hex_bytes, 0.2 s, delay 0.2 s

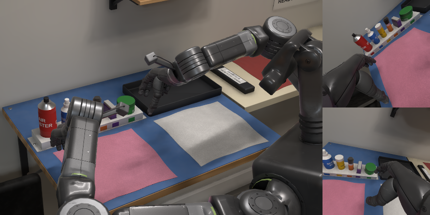R 3 758 1239, -36 93 -3, -23 -6 97, 73, tips 15 3 124, 24 91 126, 6 91 126, -10 41 66, -21 40 59. L -167 812 1038, 3 100 1, 50 0 -86, 96, tips 15 12 123, 21 -106 124, 4 -106 125, -13 -107 122, -28 -104 102. Base. Camera 880, 3 53 85, 100 -5 0

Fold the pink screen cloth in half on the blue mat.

82D6CB8CF8846D06AD3C28008008008008008008008008008008008008008008007FB800800800800800000800800800800800800800800800800800800800800800800800800
